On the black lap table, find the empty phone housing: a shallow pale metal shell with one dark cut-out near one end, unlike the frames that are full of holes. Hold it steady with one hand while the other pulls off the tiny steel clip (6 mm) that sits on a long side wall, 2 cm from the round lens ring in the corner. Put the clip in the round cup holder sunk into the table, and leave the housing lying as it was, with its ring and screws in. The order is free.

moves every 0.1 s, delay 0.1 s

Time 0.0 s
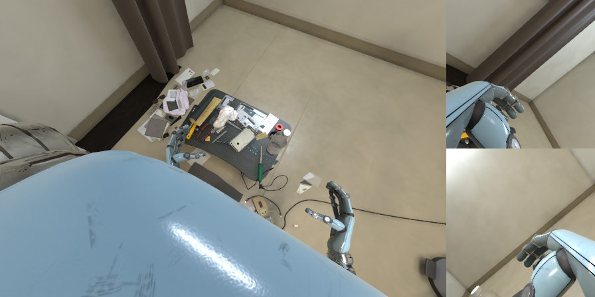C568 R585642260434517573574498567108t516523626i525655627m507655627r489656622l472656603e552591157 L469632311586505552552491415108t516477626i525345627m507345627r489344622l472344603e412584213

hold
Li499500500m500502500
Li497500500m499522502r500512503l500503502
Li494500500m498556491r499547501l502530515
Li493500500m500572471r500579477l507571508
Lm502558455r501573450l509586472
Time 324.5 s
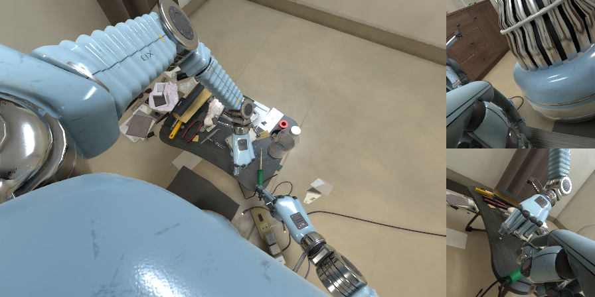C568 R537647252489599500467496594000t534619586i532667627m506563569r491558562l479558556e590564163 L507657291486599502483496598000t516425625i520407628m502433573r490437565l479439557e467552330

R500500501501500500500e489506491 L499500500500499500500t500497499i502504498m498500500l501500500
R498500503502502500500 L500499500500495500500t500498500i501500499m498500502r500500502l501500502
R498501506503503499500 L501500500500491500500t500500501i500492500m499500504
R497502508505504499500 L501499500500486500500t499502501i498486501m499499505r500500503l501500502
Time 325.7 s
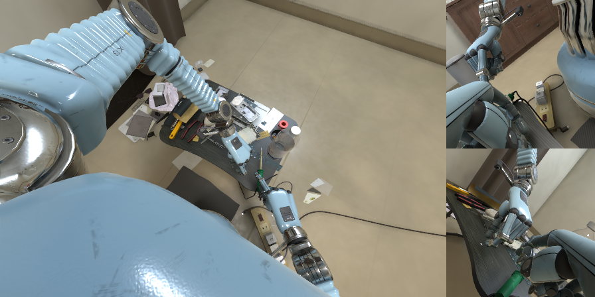C568 R536644262493598520483479596000t534619586i532667627m506563569r491558562l479558556e566576151 L510651289486599494432495573000t515426626i519393628m501432580r489437571l479439562e451545330

R496502510506505499500 L501499500500482499500m500499501
R496502510506505499500 L501499500501482499500
R497502511506506499500 L500499500500482500500i499501500r499500500
R496502511505506499500 L501499500500483500500
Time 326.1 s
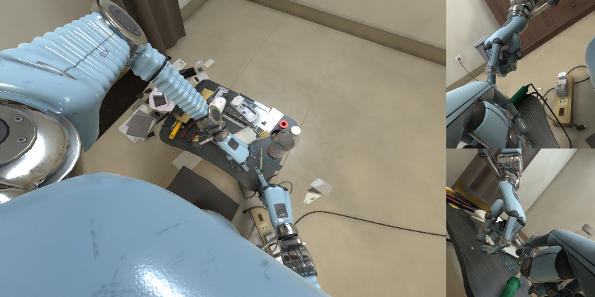C568 R535645267497596529490470595000t534619586i532667627m506563569r491558562l479558556e554582151 L511650289489599491415495552000t516426626i519393628m501432580r489437572l479439562e442546329

R496502511505505499500 L501500501500483499500
R496503511506505498500 L501500500500482499500
R496503511506505498500 L500500500500482500500
R496502511506505499500 L500499500501482500500
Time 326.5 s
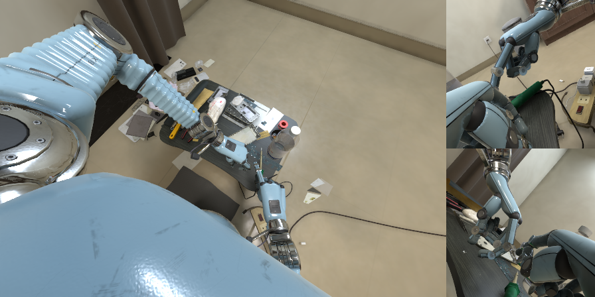C568 R533646272501593537497463593000t534619586i532667627m506563569r491558562l479558556e540587152 L511650289491599488404495527000t516426626i518393628m501432580r488437572l478439562e432549326

R496502510505505499500 L501499500501483500500
R496502508504505499500 L501499500500486499500
R497502506504504500500 L500500500500489499500
R498501505503502500500 L500500500500492500500
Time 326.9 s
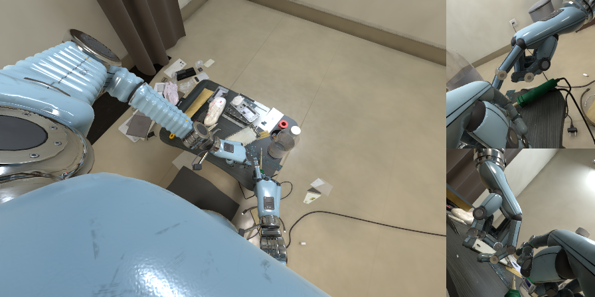C568 R532647277505590544503456590000t534619586i532667627m506563569r491558562l479558556e528590156 L511650289494599487400495504000t516426626i518393628m501432580r488437572l478439562e425554321

R499501504502501499500 L501500500500494500500
Lm501499501
R500500500500501500500
Li499502500
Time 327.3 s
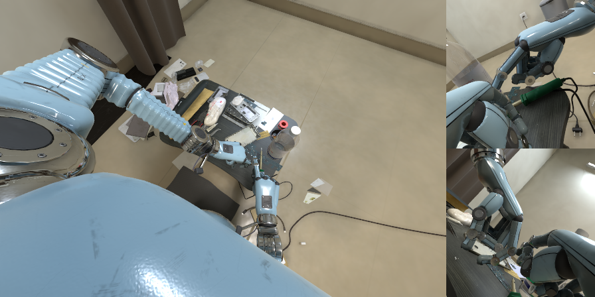C568 R532648278506588546504453588000t534619586i532667627m506563569r491558562l479558556e524591158 L512650289495599486400495497000t516426626i518392628m502432580r488437572l478439562e422557319

hold
L499500500
L494501501501499500500
L490503503501498500500
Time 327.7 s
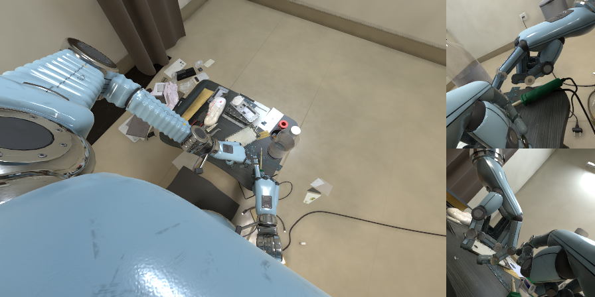C568 R532648278507589546505454588000t534619586i532667627m506563569r491558562l479558556e524591158 L511650290495599487400495497000t516426626i517392628m502432580r488437572l478439562e422557318

L489504502i499502500
L491505501
L492506501
L493506501
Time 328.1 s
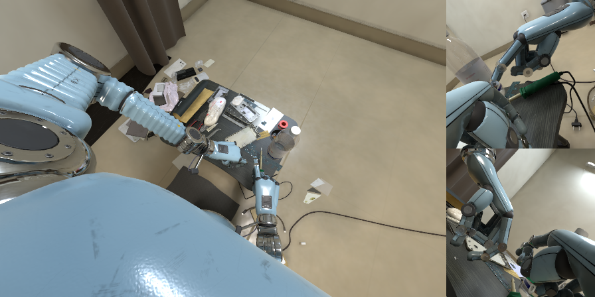C568 R532648278507589546505454588000t534619586i532667627m506563569r491558562l479558556e524591158 L507652290495599487400495495000t516426626i517392628m502432580r488437572l478439562e418557316

L495504500m500499501
L497503499
L499502500
hold
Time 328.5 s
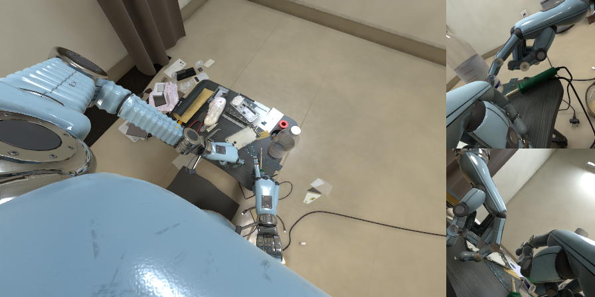C568 R532647278507589546505454588000t534619586i532667627m506563569r491558562l479558556e524591158 L505654290495599487400495495000t516426626i517392628m502433580r488437572l478439562e416558314

hold
hold
L500500500
hold
L499501500
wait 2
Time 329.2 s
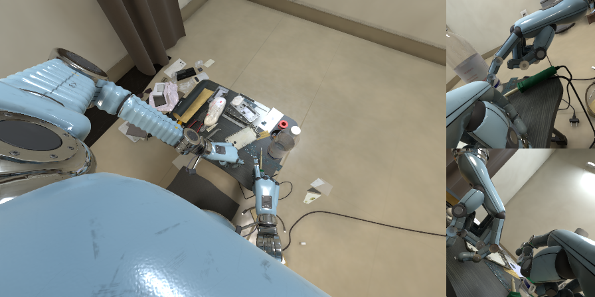C568 R532648278507589546505454588000t534619586i532667627m506563569r491558562l479558556e524591158 L505655291495599487400495495000t516426626i517392628m502433580r488437572l478439562e416559314

Li499504499
L501501500
Li500505499
hold
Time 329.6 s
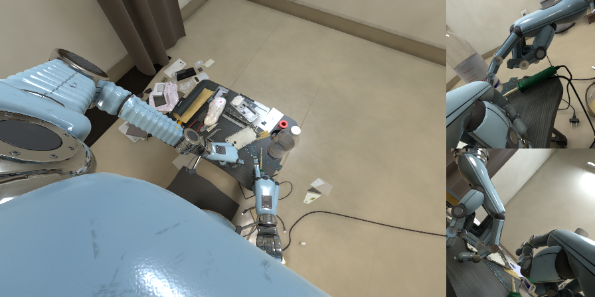C568 R532648278507589546505454588000t534619586i532667627m506563569r491558562l479558556e524591158 L505655291496599487400495495000t516426626i517392628m502433580r488437572l478439562e416559314

Li500505499
Li500505499
Li500506499
Li500504500
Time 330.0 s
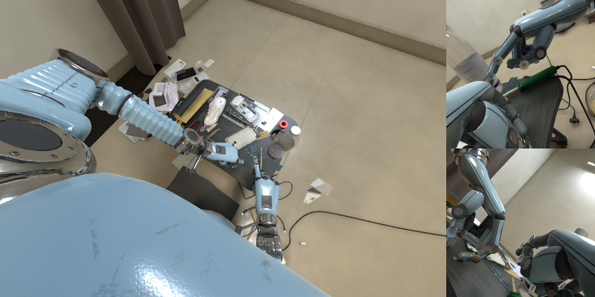C568 R532648278507589546505454588000t534619586i532667627m506563569r491558562l479558556e524591158 L505655291495599487400495495000t516426626i517394627m502433580r488437572l478439562e416559314

Li500502500
Li500501500m499499501
L501499500i500501500
L502498500m501499501
L503498499500500499500t500496499i500502499m501499500r500500499l502500499
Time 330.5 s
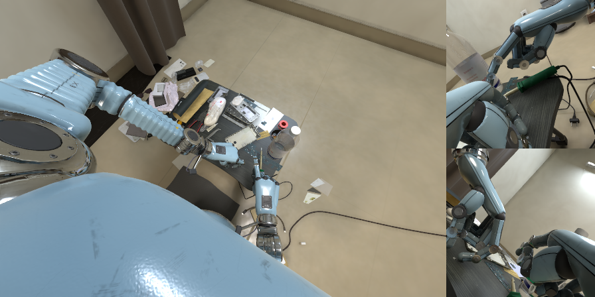C568 R532647278507589546505454588000t534619586i532667627m506563569r491558562l479558556e524591158 L505655291495599487400495495000t516426626i517393628m502433580r488437572l478439562e416559314

L505499499500500498500t500499500i499502500m501499501r500501500l502500500
L506501500500499497500t500495498i500504499m501499500r500500498l502500499
L505501500500499497500t501490496i502512497m501500497r500500496l502500496
L503501500500500498500t501486494i503518495m501502496
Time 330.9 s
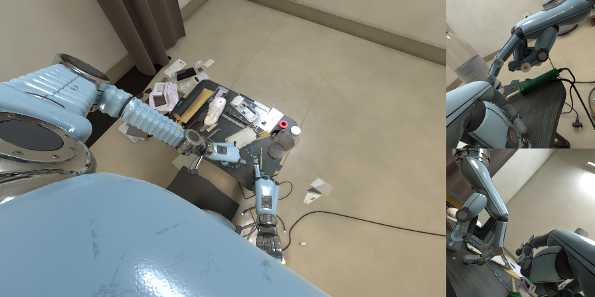C568 R532648278507589546505454588000t534619586i532667627m506563569r491558562l479558556e524591158 L508655291499599487400498494000t516422625i517394627m503433579r489437571l479439562e416561313

L502501501t500505502i499499501m500499503r500500502l502500502
L501501500i498493503m499499503r499500503
Lm499499503l501500502
L500501500t499503501m499499502l501500501
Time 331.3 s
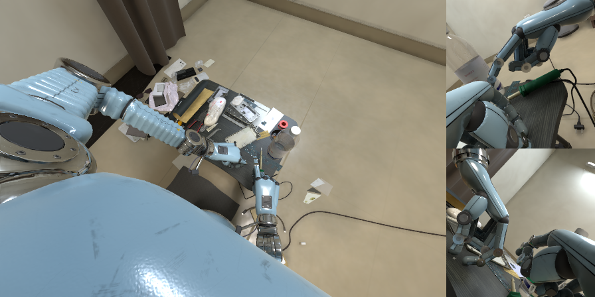C568 R532647278507589546505454588000t534619586i532667627m506563569r491558562l479558556e524591158 L508655291500599487400499495000t517424626i518395628m503433579r489437571l479439562e415562312

hold
Li499501500
Lm500498501
hold
Li499502500
hold
Li499503500
L500500500t500496500i500504500
Lt500495500i500503500
L500499500t500495500
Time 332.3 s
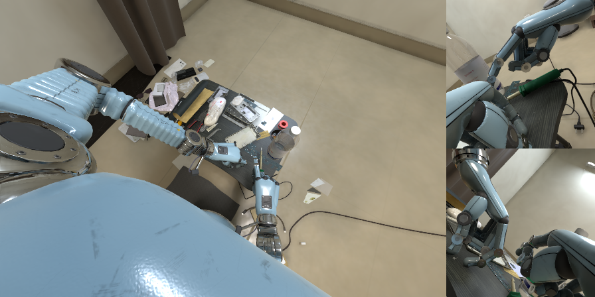C568 R532648278507589546505454588000t534619586i532667627m506563569r491558562l479558556e524591158 L509655291500599487400499495000t516424627i517394628m503433580r489437572l478440563e415562312

Lt500501500
Lt500499499
Lt500492498i500503500
Lt499492498i499498500
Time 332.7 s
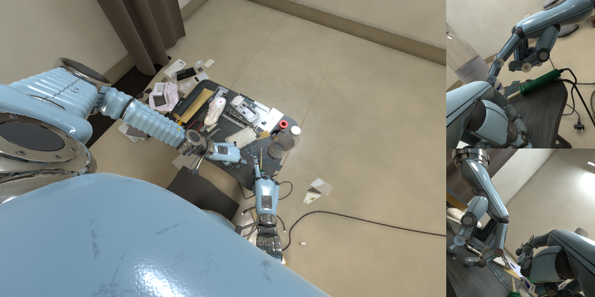C568 R532647278507589546505454588000t534619586i532667627m506563569r491558562l479558556e524591158 L508655291500599487400499495000t517423627i517394628m503432580r489437572l478440563e415562312

hold
Lt499500500
Lt500499499i500503499m500500498r500500497l502500498
Lt500497499i500503500m500499501r500499500l502500500
Lr500500501
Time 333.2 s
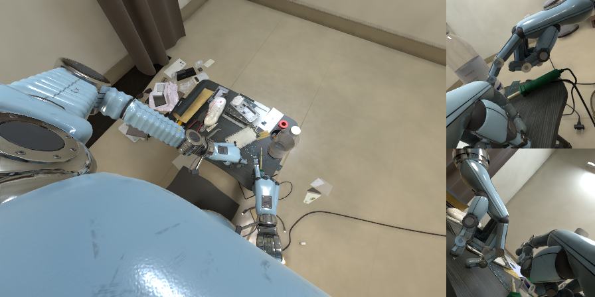C568 R532647278507589546505454588000t534619586i532667627m506563569r491558562l479558556e524591158 L509655291500599487400499495000t516419626i517391628m503432580r489437571l478440562e415562312

Lt500498499r500500501
Li499503500
Lm499499501
Lt500502500i499498500
